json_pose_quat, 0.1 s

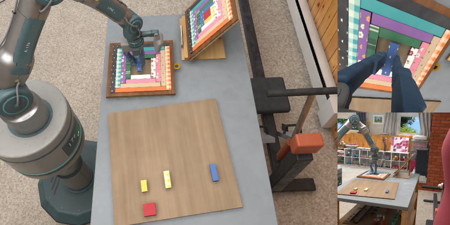R 381 370 50, 7 1 -100, 98 21 7, 20. Base. Camera 693 -458 1163, -12 47 -88, 98 18 -4
{"arm": {"position": [0.381, 0.370, 0.050], "rotation": [0.021, 0.628, 0.778, 0.026], "gripper": 0.020}, "base": [0.000, 0.000, 0.000]}

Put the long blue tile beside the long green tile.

{"arm": {"position": [0.382, 0.368, 0.049], "gripper": 0.012}}
